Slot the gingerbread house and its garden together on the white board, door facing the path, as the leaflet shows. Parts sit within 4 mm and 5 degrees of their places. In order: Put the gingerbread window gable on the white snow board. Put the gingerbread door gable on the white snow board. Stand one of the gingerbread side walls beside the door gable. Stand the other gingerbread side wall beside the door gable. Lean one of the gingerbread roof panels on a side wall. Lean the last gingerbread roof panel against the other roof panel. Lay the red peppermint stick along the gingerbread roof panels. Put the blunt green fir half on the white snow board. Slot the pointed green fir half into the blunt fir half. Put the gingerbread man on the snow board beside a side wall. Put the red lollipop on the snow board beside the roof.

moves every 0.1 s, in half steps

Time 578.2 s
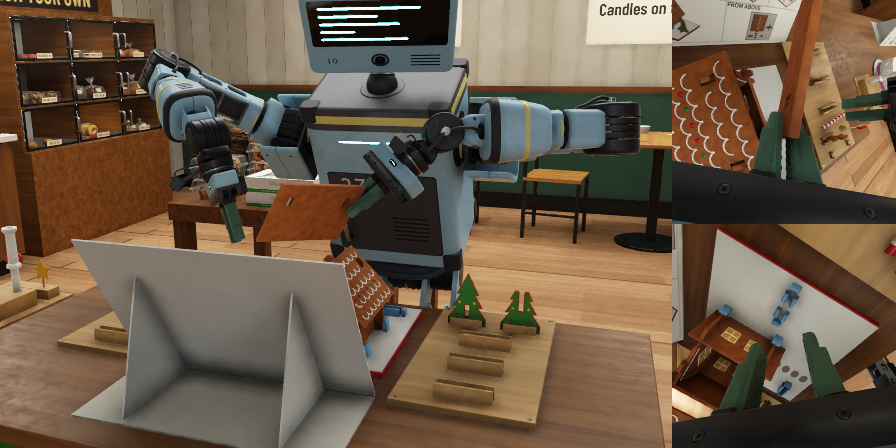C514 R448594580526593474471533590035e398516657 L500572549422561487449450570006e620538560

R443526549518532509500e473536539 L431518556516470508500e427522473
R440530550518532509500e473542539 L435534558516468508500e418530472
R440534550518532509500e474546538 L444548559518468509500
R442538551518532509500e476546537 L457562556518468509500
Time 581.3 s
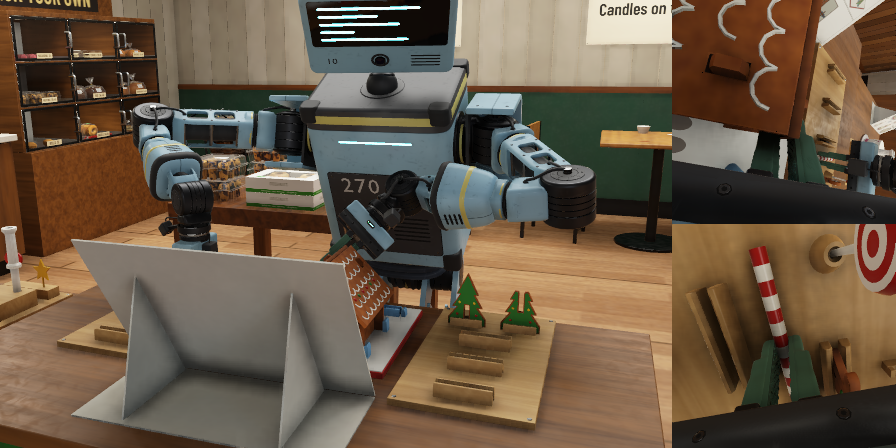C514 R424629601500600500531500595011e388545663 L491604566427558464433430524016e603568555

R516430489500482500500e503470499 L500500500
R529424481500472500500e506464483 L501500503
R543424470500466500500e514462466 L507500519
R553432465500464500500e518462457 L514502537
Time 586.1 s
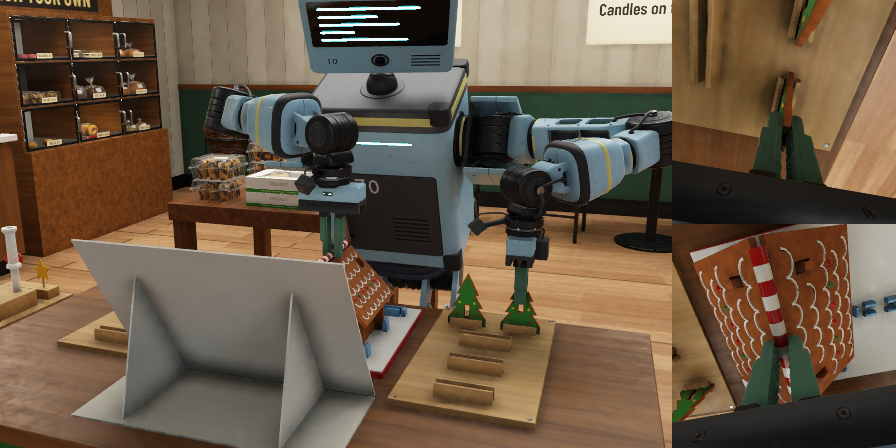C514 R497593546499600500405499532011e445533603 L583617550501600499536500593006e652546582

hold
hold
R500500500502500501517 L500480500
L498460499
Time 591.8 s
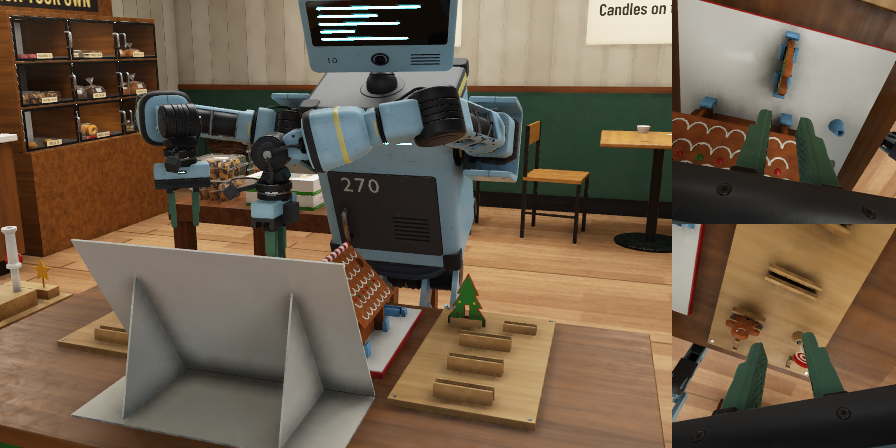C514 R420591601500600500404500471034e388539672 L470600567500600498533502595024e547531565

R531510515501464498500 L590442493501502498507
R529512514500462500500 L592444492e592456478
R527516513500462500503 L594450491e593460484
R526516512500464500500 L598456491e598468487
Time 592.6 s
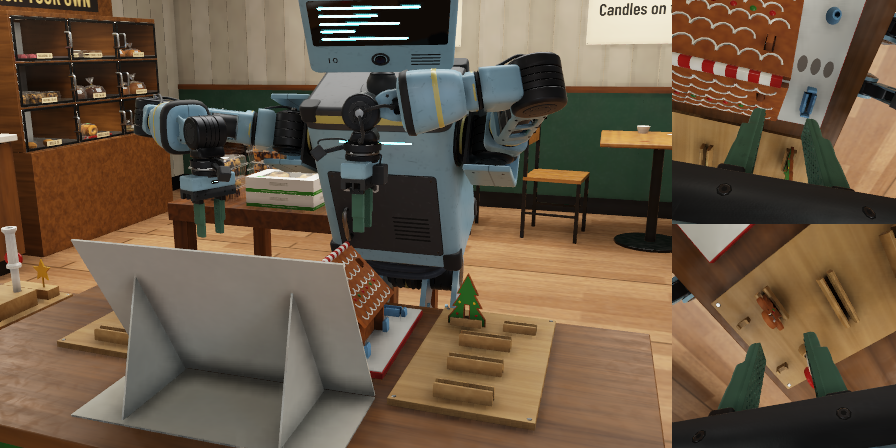C514 R432598606500600500435500424037e388541670 L513584563500600499534501594035e590519559

R516526508501466498500 L609504493e602506511
R513528506500466500500 L607504492501502498500e606512515
R510528504500468500500 L606508489e605518522
R506522502500474500500 L606514489
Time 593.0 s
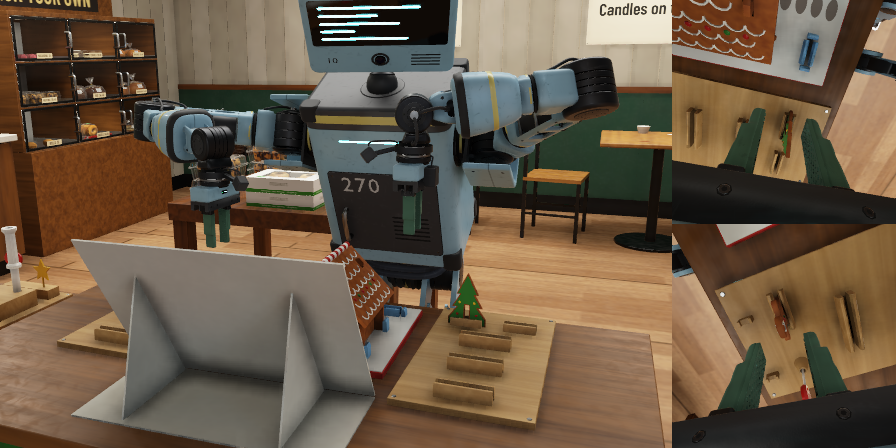C514 R435604608500600500457500410037e388543669 L536585561500600499535501594035e613521562

R503518502500480500500 L602524492
R502510501 L592538492
L577554494
L550556496e543532518
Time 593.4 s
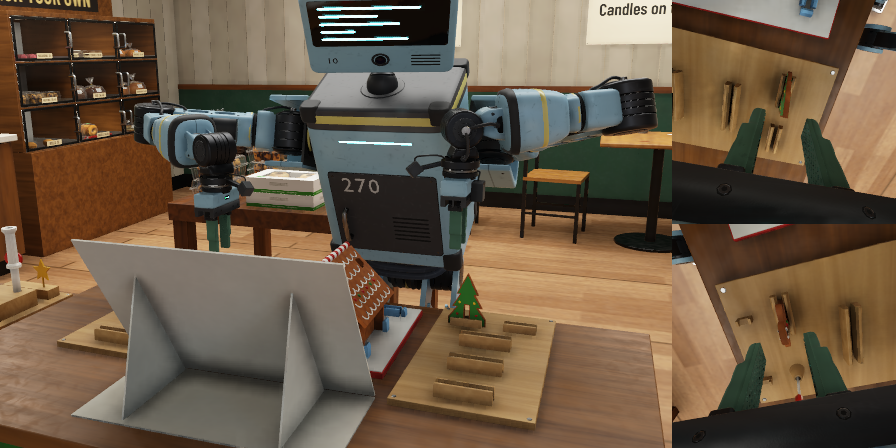C514 R435607608500600500465500406037e387544669 L556593560500600499535501594035e633531568

L524546499
L509526501
hold
hold
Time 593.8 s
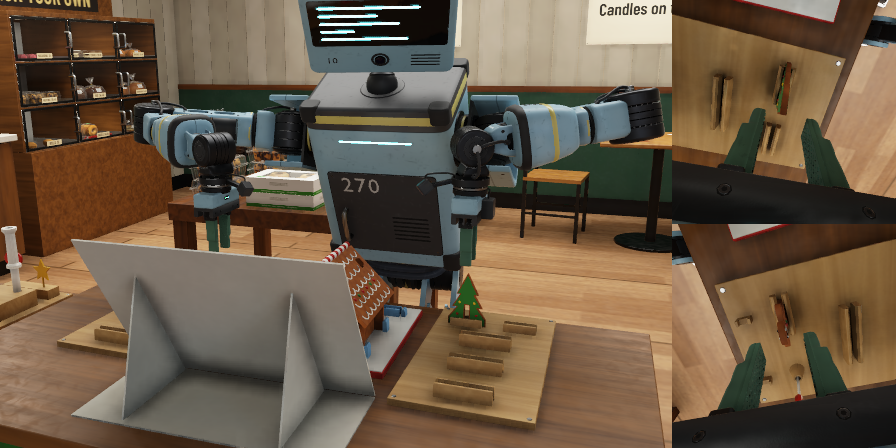C514 R435607608500600500465500406037e387544669 L560600559501600499535500594035e636534569

hold
L499524497500500500497
L499548497500502500496
L501554498
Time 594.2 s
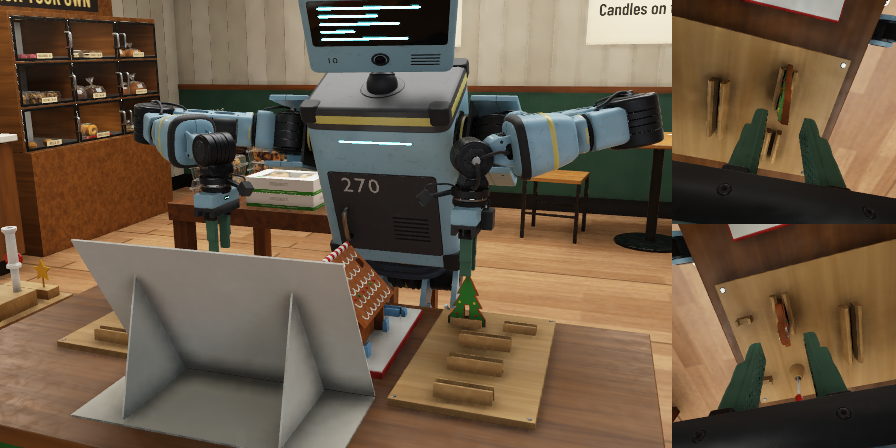C514 R435607608500600500465500406037e387544669 L560606559501600499536500593031e635536568

L500544500
L500524500
L500508500
hold
L500500500500500500469
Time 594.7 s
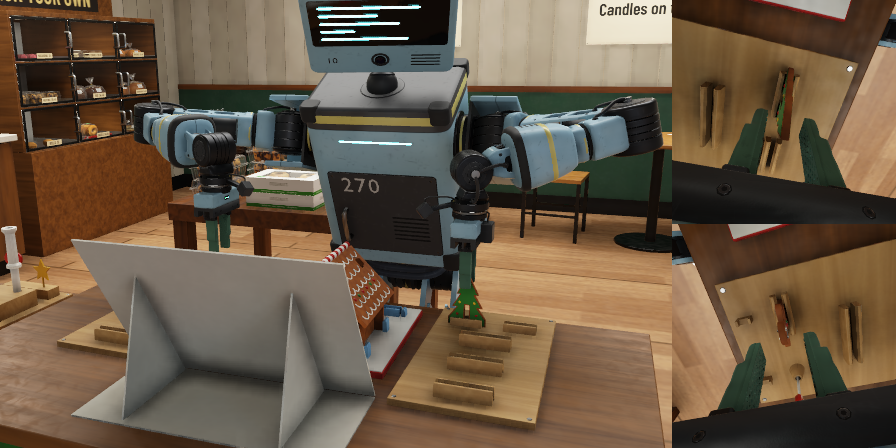C514 R435607608500600500465500406037e387544669 L560611559501600499536500593031e634538567

hold
hold
hold
hold
hold
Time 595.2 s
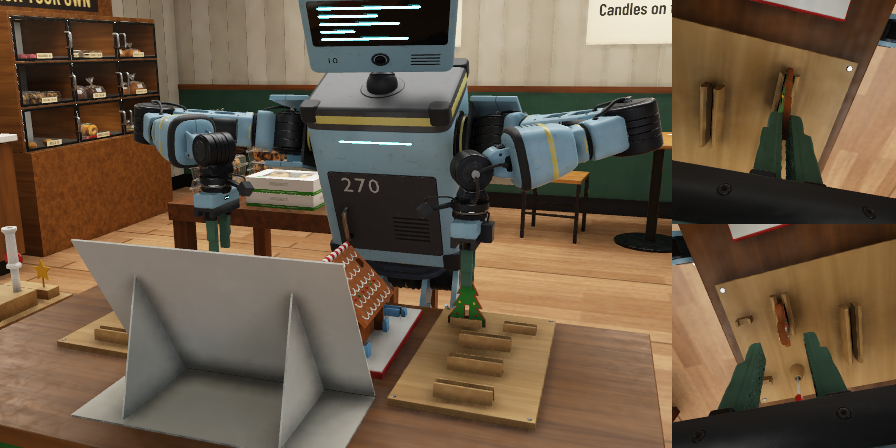C514 R435607608500600500465500406037e387544669 L560611559501600499536500593006e634538567

hold
Le503510499
Le508522503
Re500498500 Le509532501
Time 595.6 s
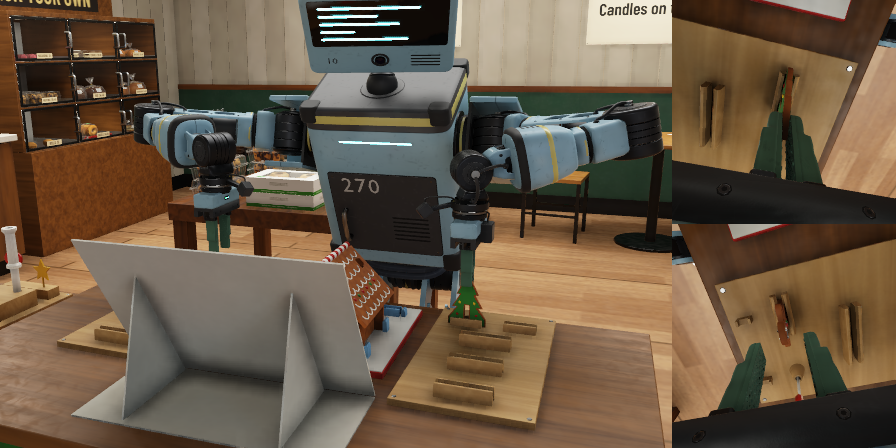C514 R435607608500600500465500406037e387544669 L560611559501600499536500593006e635540567

Le507536500
L501500498e509538501
Le504534500
L501498498e502530501
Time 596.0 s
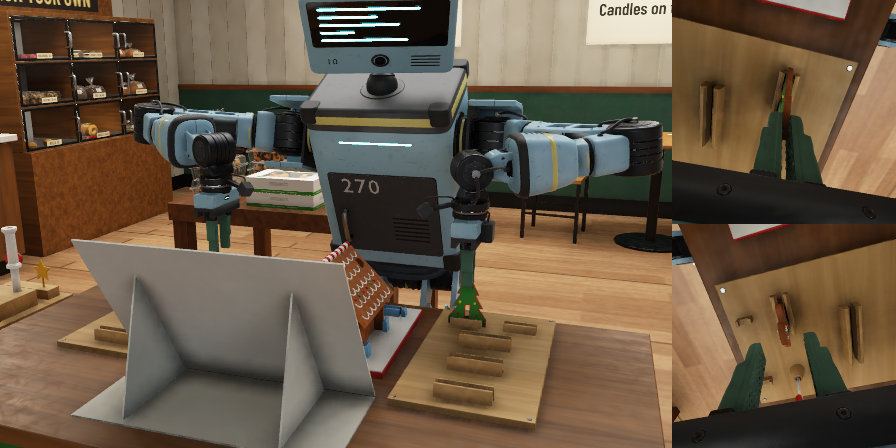C514 R435607608500600500465500406037e387544669 L560611559501600500536500593006e636548567

L501478498499498502500e502512504
L498454499499496502500
L486432503498486499500
L473418509498472499500
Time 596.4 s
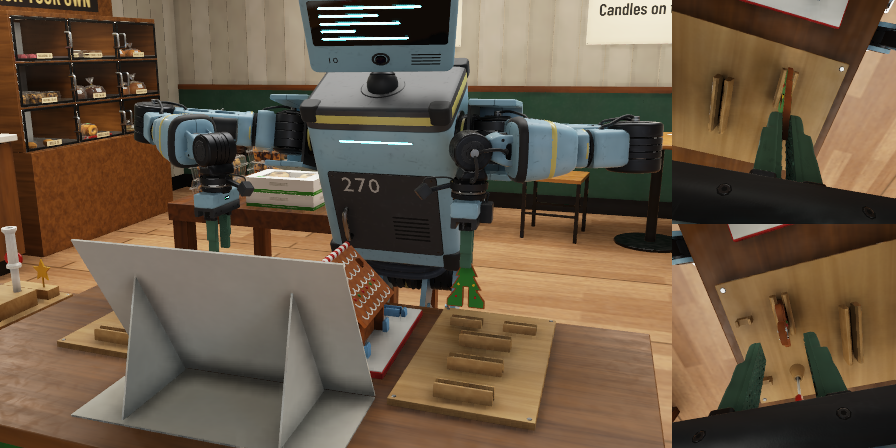C514 R435607608500600500465500406037e387543669 L558599560500600499528501596006e636547567

L455420514500464500500
L440428519502464501500e441456470
L428436523501464498500e427452466
L423442524500464500500e421454471
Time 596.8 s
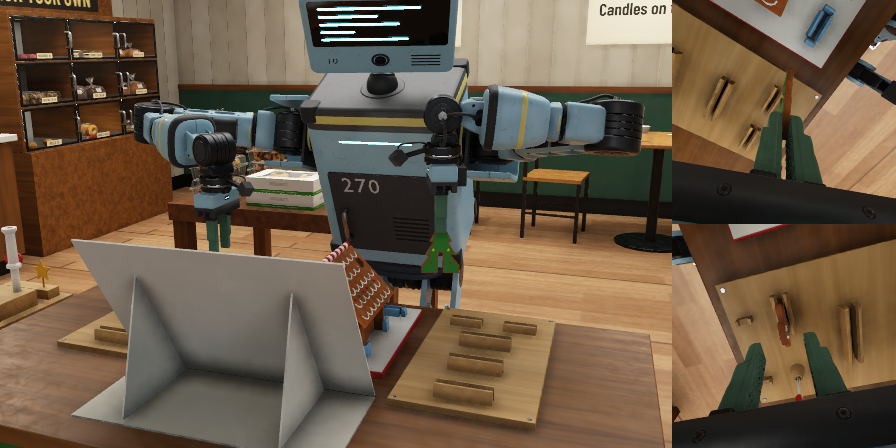C514 R435607608500600500465500406037e387544669 L544583564501600499501501600006e623538561

L419448527500464500500e418452476
L416454527502462501500
L413458525502462501500
L412464522499464502500
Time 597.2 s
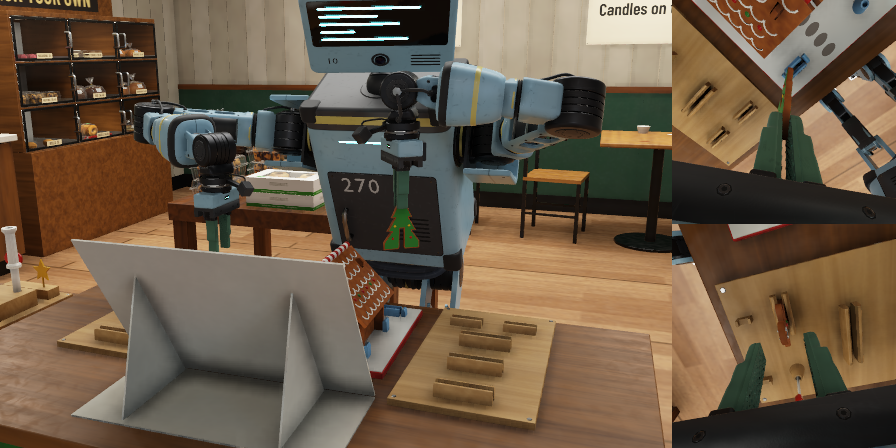C514 R435607608500600500465500406037e387544669 L526574570501600500473501596006e604528557

L407468519499464502500
L405472515499464502500e404466505
L404478510500464500500e408470510
L402484504502464501500e409474516
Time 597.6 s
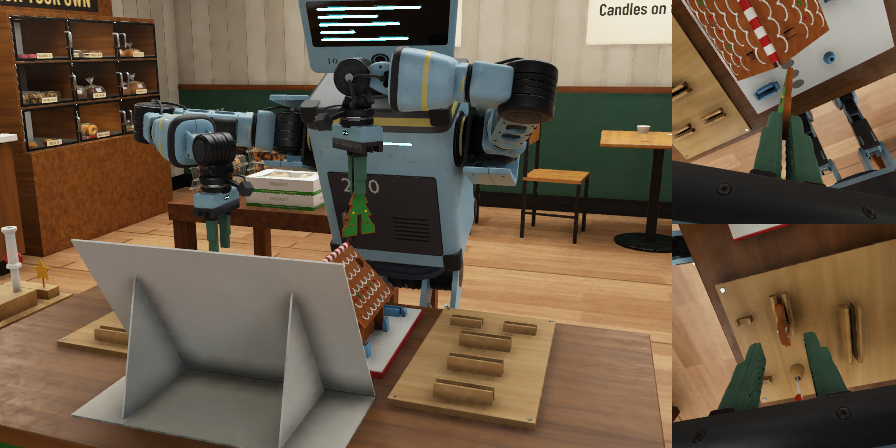C514 R435607608500600500465500406037e387544669 L505568573501600500448501586006e583521558

L400494498501462503500
L401502492499462502500
L402512487499464502500
L403518485499464502500
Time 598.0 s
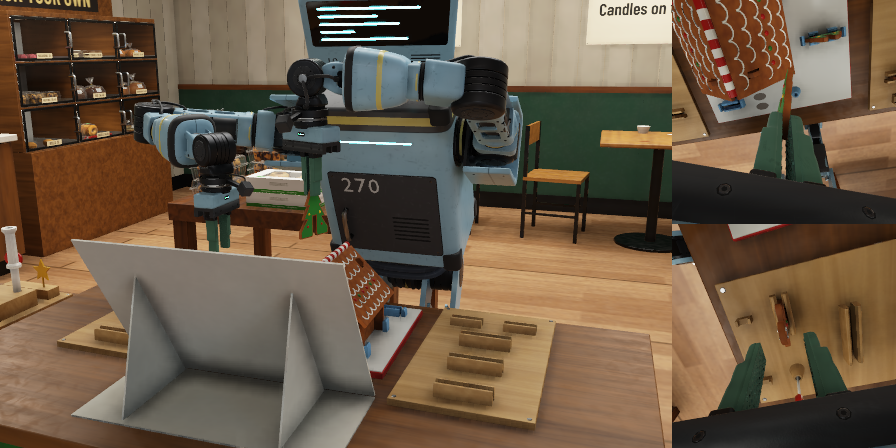C514 R435607608500600500465500406037e387544669 L483569571501600500426500568006e563520562

L406528483499464502500
L411538484499464502500e413522532
L421552486500464500500e425528533
L435564487499466502500e437540524
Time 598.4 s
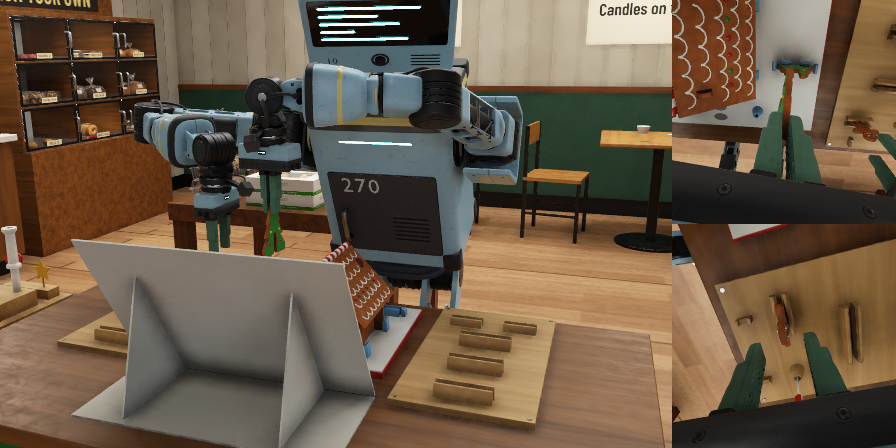C514 R435607608500600500465500406037e387544669 L465578569501600500411501545006e544525569

L459564490499472502500e460544510
L480554494499480502500e483534501
L495534497499488502500
hold
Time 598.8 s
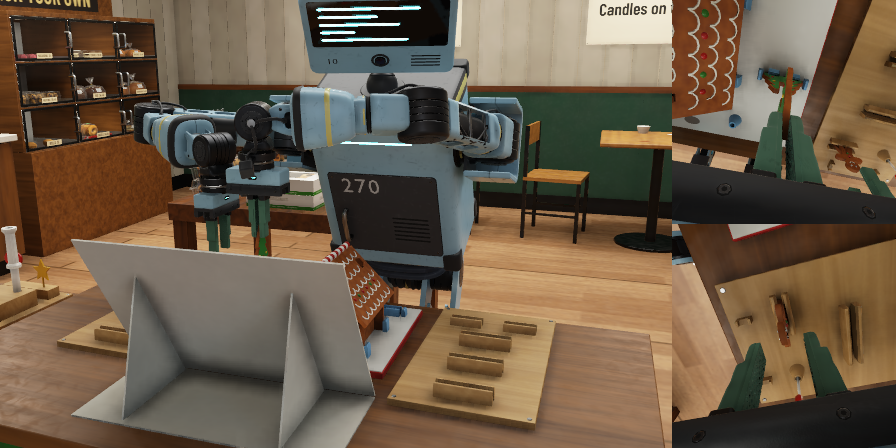C514 R435607608500600500465500406037e387544669 L461588568500600500406500533006e538532570

L501500498
hold
R500502500500500500496
R499520502 L502502501501500498500
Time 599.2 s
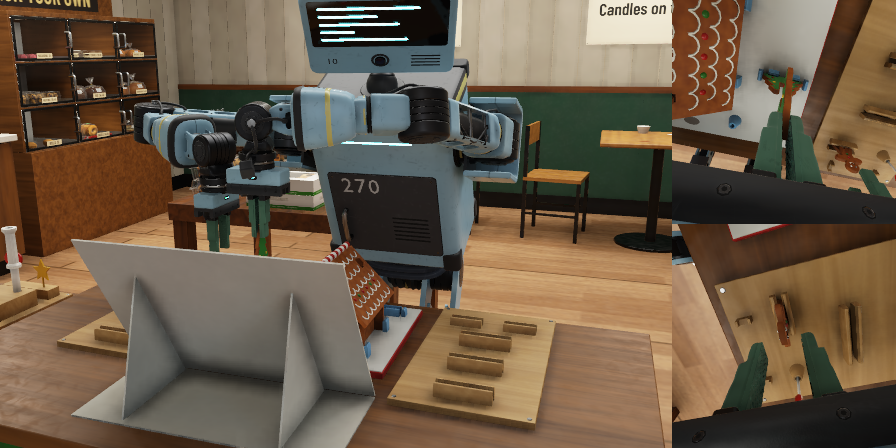C514 R435607608500600500465500406033e387544669 L461588567500600499406500533006e539532570

R498542503501498498500 L503504502501502498500
R498550503 L503514502
R497544501500500500467 L502524501
R500528500 L502530501
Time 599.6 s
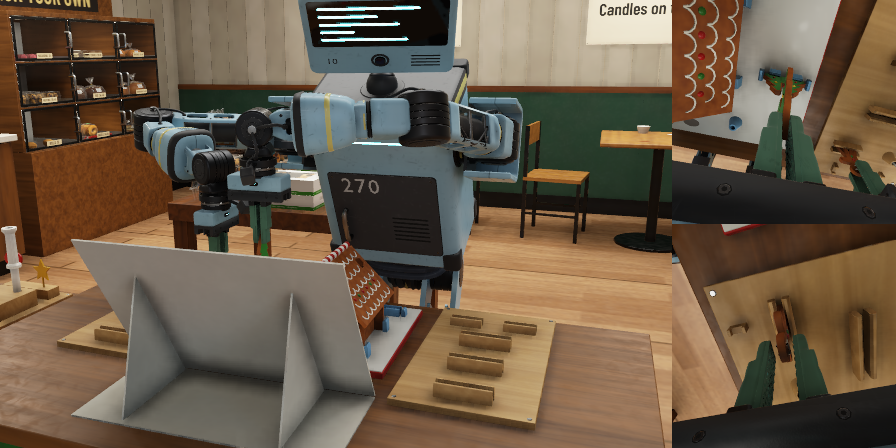C514 R435617609501600500465501406011e387548669 L462591568501600500406501534006e539534570

L500532500
L500538500
L500548500
L500554500
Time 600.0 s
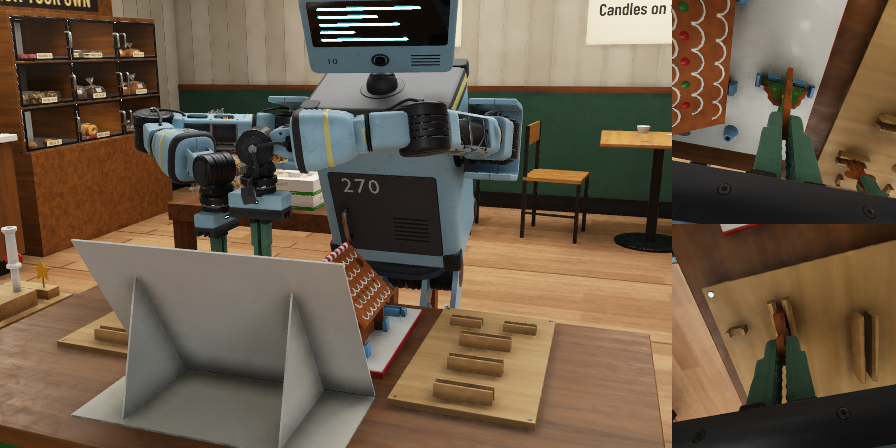C514 R435617609501600500465500406006e387548668 L462601568501600500406501534006e539538569

L500554500
L500546500e496520500
L500538500e497514501
L499520502
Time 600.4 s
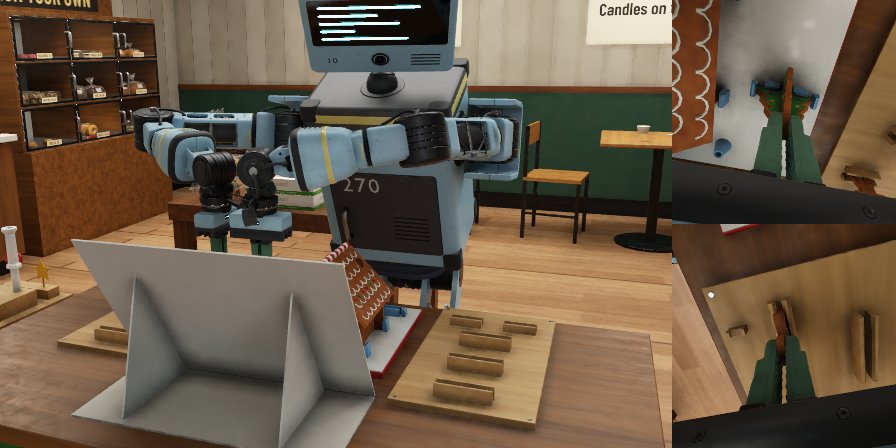C514 R435617608501600500465500406006e387548668 L462610568501600500406501534006e538543568

L501510503
hold
hold
L500502500501500498518
hold
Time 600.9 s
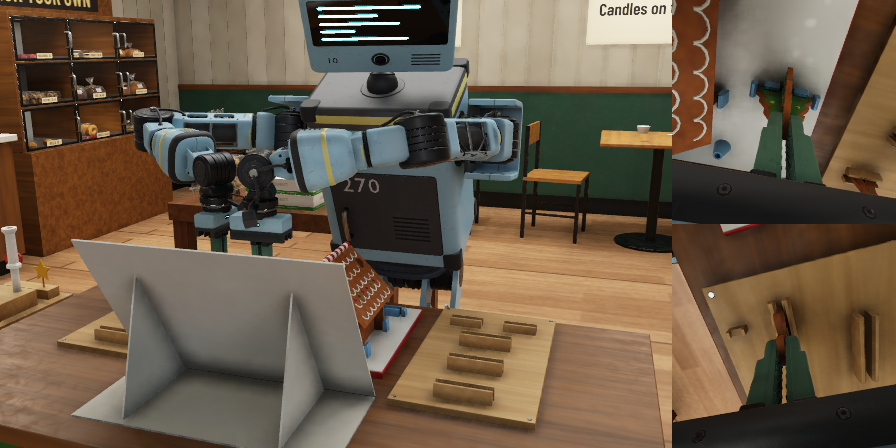C514 R435617609501600500465500406006e387548668 L462610568501600500406501534006e538544568

hold
hold
L500490500
L500468500
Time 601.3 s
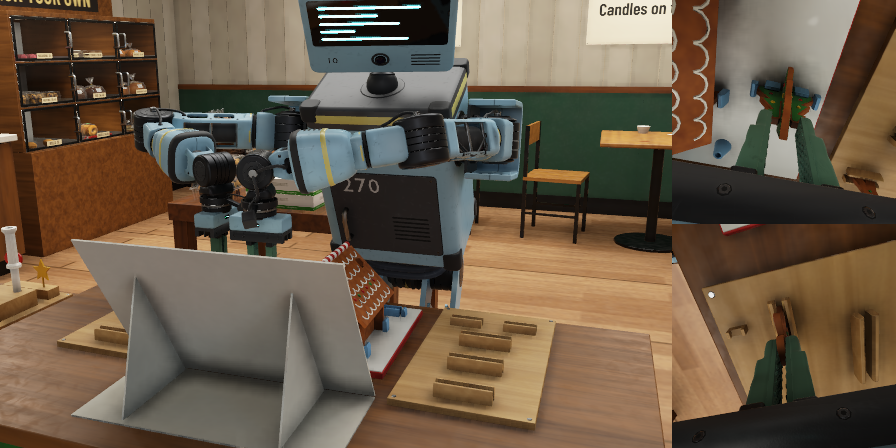C514 R435617609501600500465500406006e387548668 L462610568501600500406501534024e538544569

R500494500 L503452499
R500474500 L509454496
R506460499 L524458492
R519466493e505478484 L548458483e549464475
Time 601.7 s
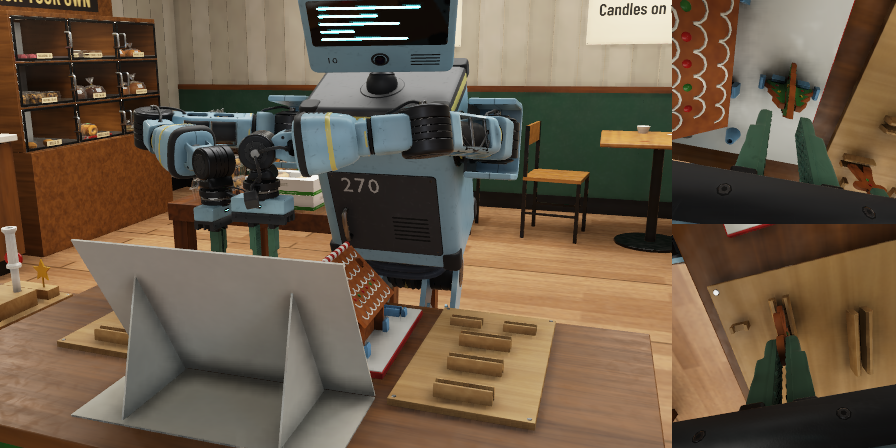C514 R435613609501600500465500406006e387546669 L464600567501600500406501534024e541539567

R538474484 L569454477
R565478473500498500500 L584454473
R585480467 L590454470
R597482462 L594456467e595470473
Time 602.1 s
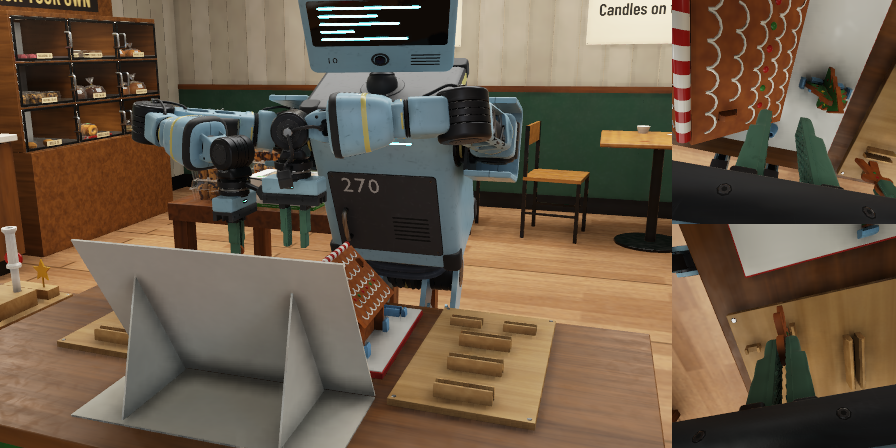C514 R448608604501600500466500406006e391542655 L481590561501600500406501534024e558531560

R601484460 L596462468500500500500e597474478
R603486461e557476396 L596468468e596482483
R603486461498498499500e564478403 L597478467e597488488
R601484460e569480411 L598488465
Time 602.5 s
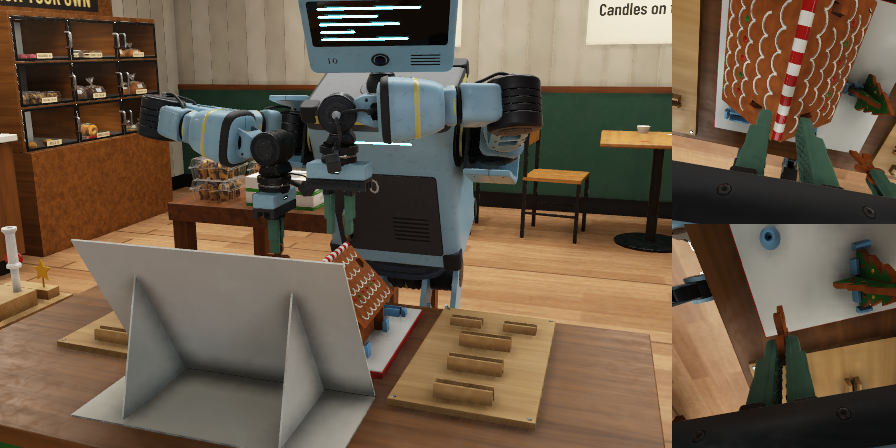C514 R470604595500600500466500406006e403537633 L502583554500600499406501534024e579527556

R603488461 L601502465
R603486461 L599508463
R603486461500498500500 L599510463
R601486460 L600506466e594514512
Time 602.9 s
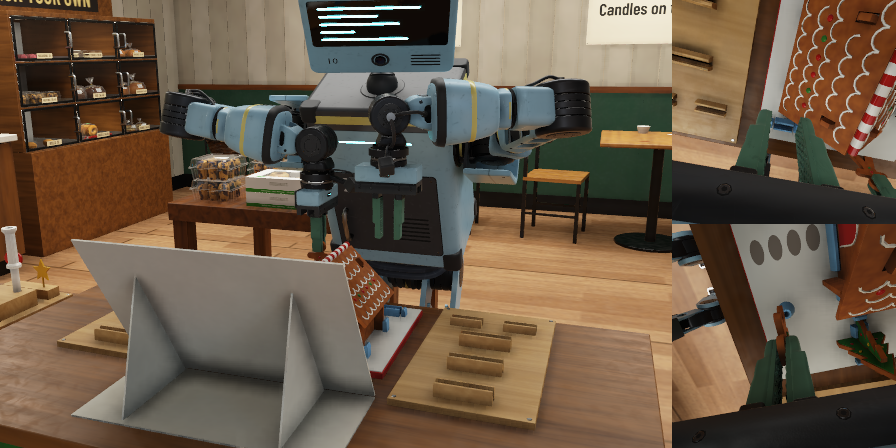C514 R492601587500600500467500406006e421535615 L524584546501600500406501534024e601529556

R600490462e592490445 L600504466500500500500e591506520
R600492462 L600502466
R597504462 L601500465
R591528465 L601504465
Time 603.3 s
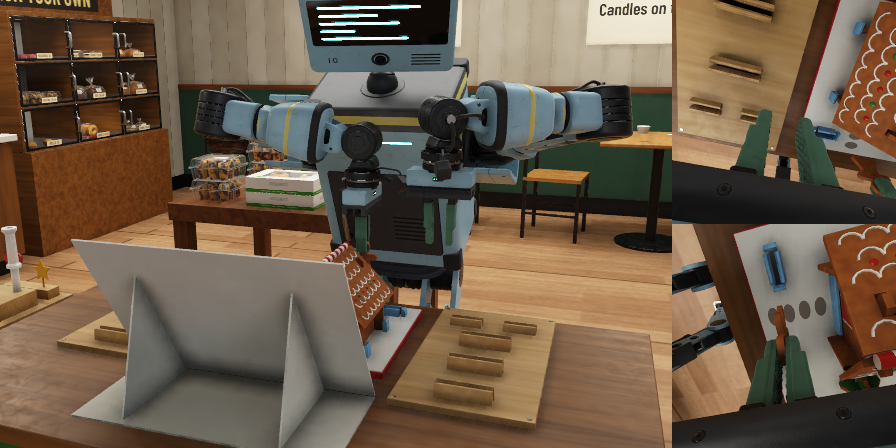C514 R514600579500600500467500405006e441534604 L546584539500600500406500534024e620532561

R574544469 L598504465
R546548480 L595506466e567514536
R523540491 L586506469
R507522497 L567504476
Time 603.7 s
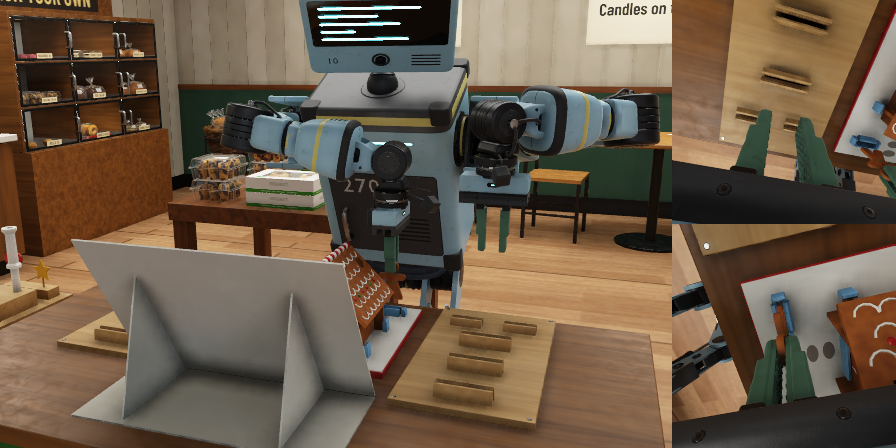C514 R526608574500600500467500405006e453541599 L564585532500600500406500534024e635536568

L546502484
L521502492
hold
hold
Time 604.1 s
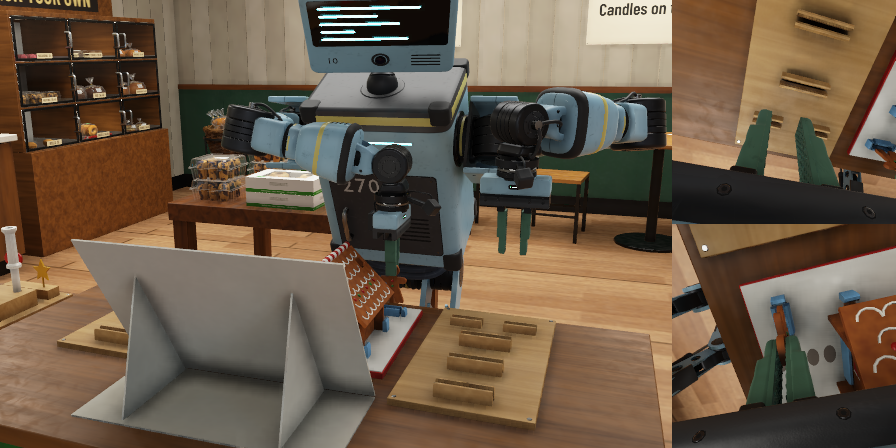C514 R526610574500600500467500405006e453541599 L572586529500600500406500534024e638538570

R496504502
R494508506
R495518504
R499526502
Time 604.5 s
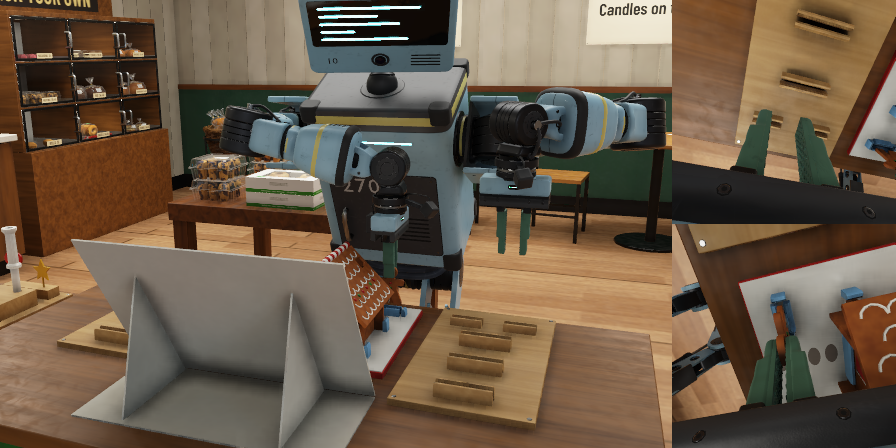C514 R525612575500600500467500405006e452542599 L572586529500600500406500534024e638538570

R500528500
R500526500
R500516500
hold
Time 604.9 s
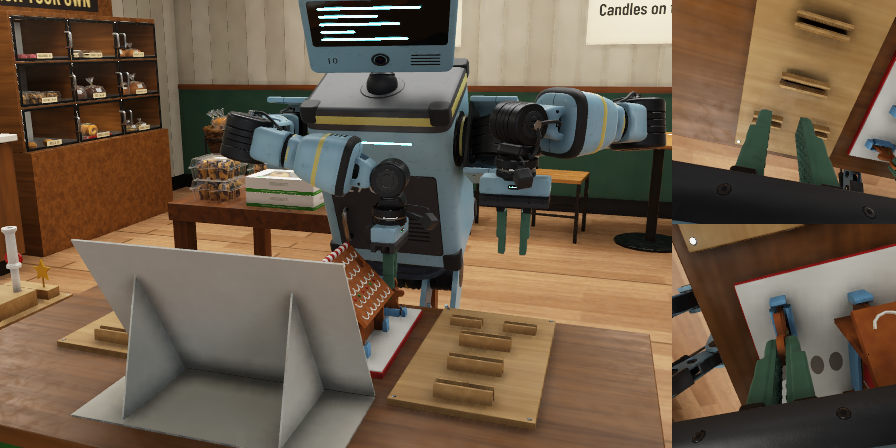C514 R525617575500600500468500405006e453545599 L572586529500600500406500534024e638537570

hold
R500502500500500500518
hold
hold
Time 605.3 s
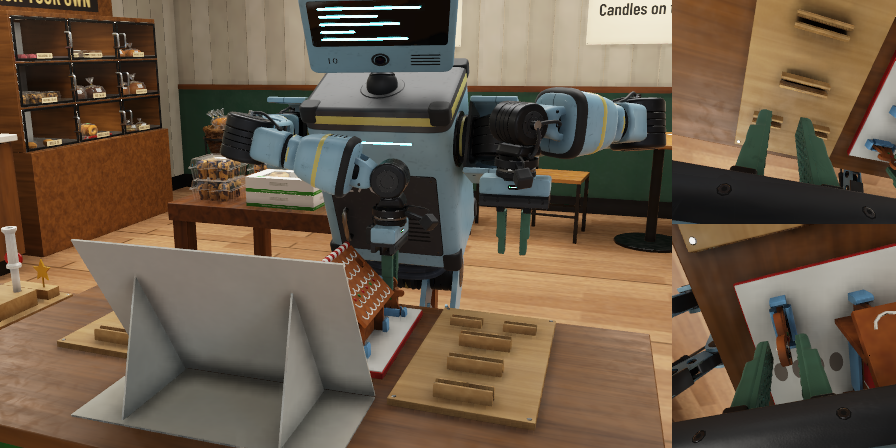C514 R525617575500600500468500405024e453545599 L572586529500600500406500534024e638538570

hold
R500488500
R500466500
R494456501e494466506
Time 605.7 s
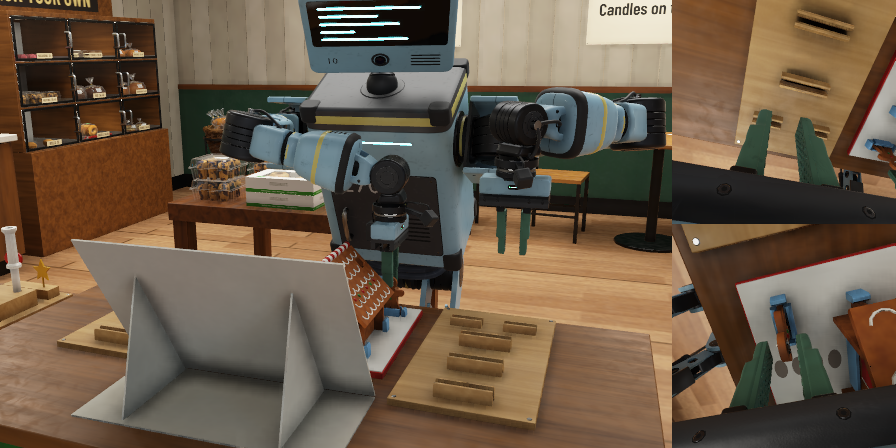C514 R525614575500600500467500405024e453543599 L572586529500600500406500534024e638538570

R487464506e486470508
R468474513500500500503 L500500500
R446480522
R424478530
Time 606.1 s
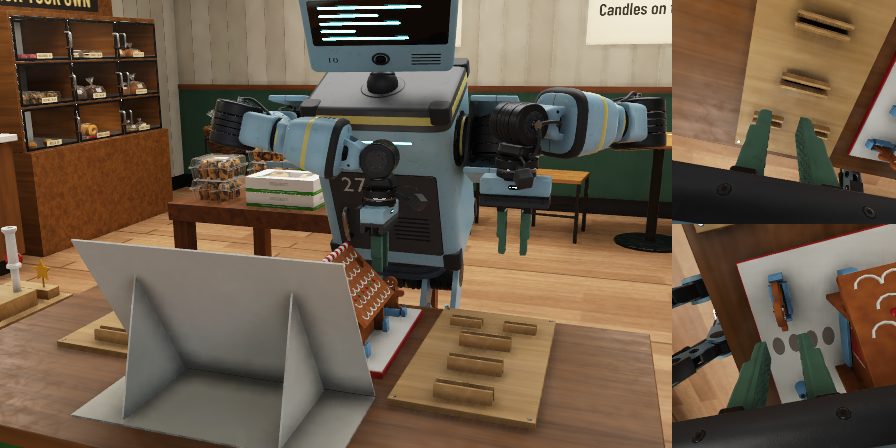C514 R518608578500600500467500405027e445538602 L572586529500600500406500534024e638537570

R411480536
R407482538
R407482538500500500500
R404482539500500500504
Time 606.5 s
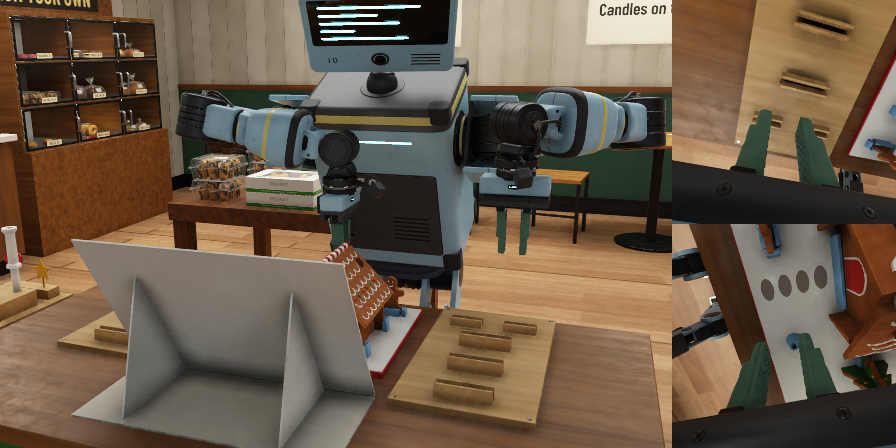C514 R501604585501600499467500405027e426535611 L572586529500600500406500534024e638537570

R404484539500502500500e414488568
R404484539500502500505e417490575
R405484537500500500500e421496583
R404484539500500500500e426500590
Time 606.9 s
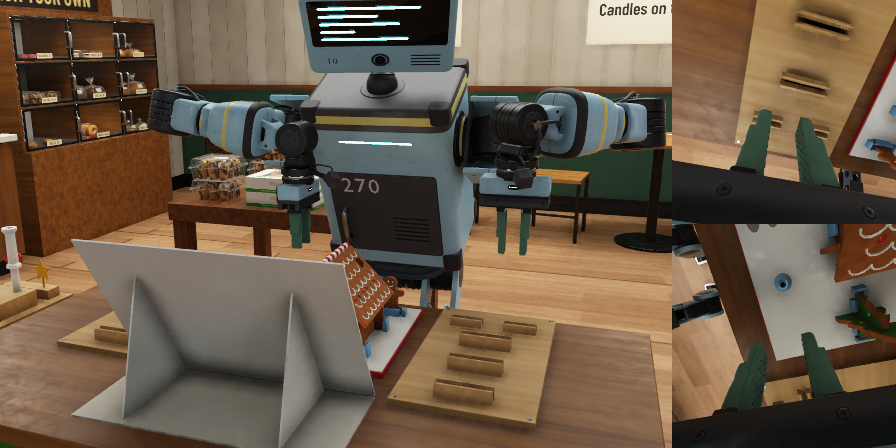C514 R478600594502600498467499406033e407534628 L572586529500600500406500534024e638538570

R403484538e433506595
R404486539501500498503e437510602
R405486537e448508604
R405486537500502500500
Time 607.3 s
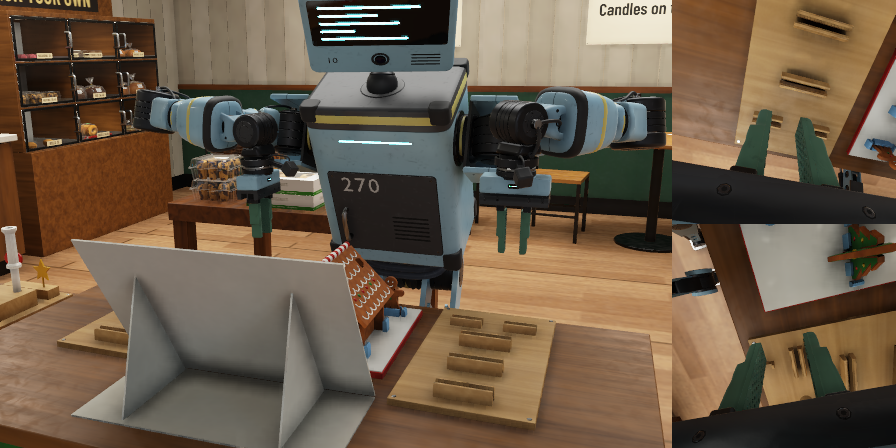C514 R457596602503600498467499406036e394535650 L572586529500600500406500534024e638537570

R404488539500502500500
R403484538
R403488538
R404492536
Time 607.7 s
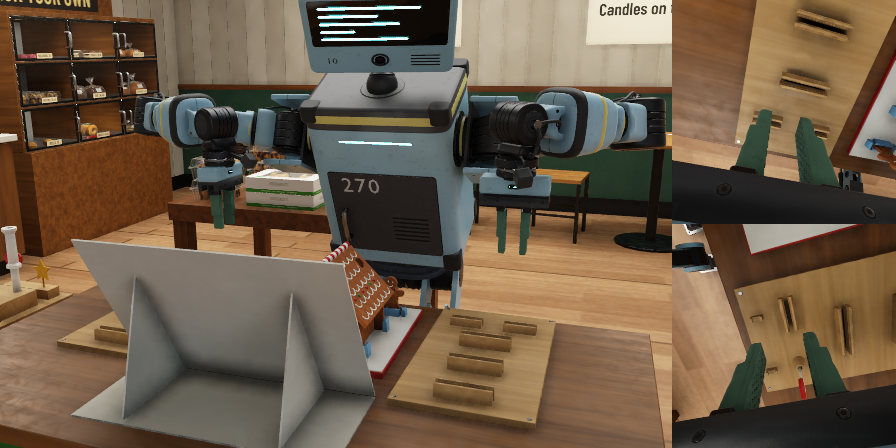C514 R436593610504600497466498406036e387541674 L572586529500600500406500534024e638538570

R403500533
R407514531
R415534529
R436546523
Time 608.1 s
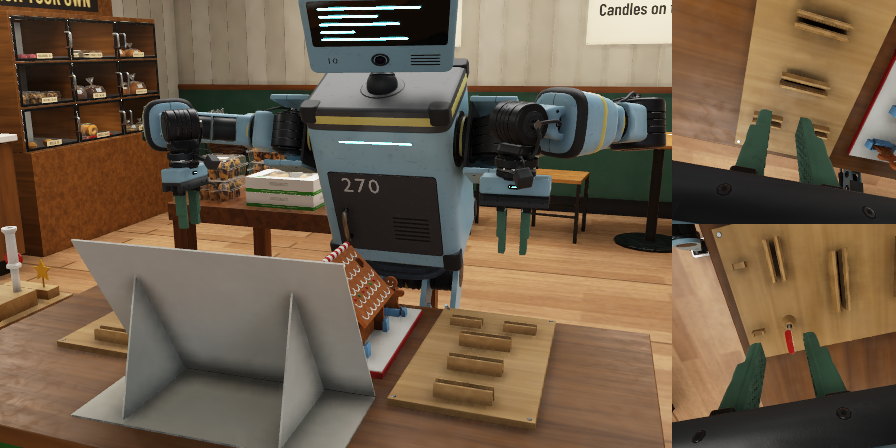C514 R416596616504600497466498406036e387547691 L572586529500600500406500534024e638538570

R462548511
R483536504500500500500
hold
R500504500
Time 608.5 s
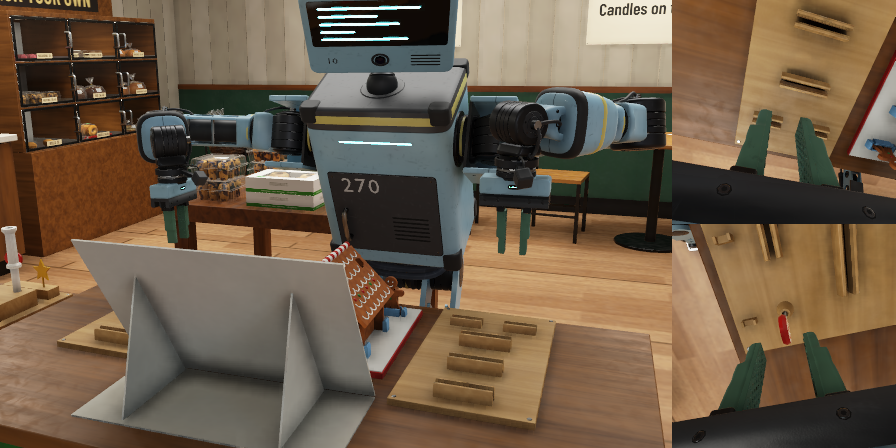C514 R411604618504600497466499406036e388550694 L572586529500600500406500534024e638538570

hold
hold
R501524498500500500497
R502548497499500502495
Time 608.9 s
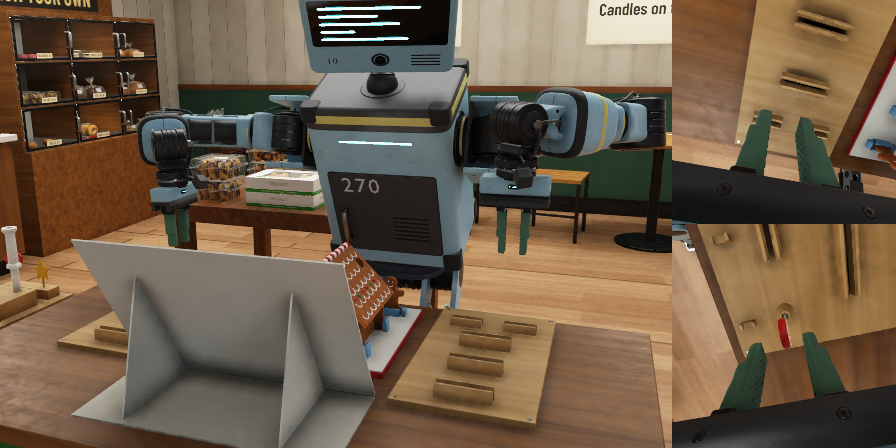C514 R411606618504600497466499406035e387550694 L572586529500600500406500534024e638537570

R502554497
R501544498
R501526498
hold
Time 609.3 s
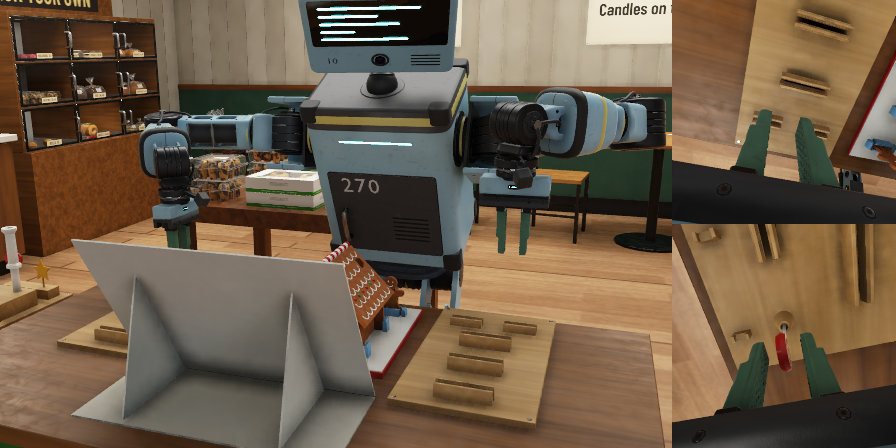C514 R411615617503600497466498406031e387552693 L572586529500600500406500534024e638538570

R500500500
R500500500500500500469
hold
hold
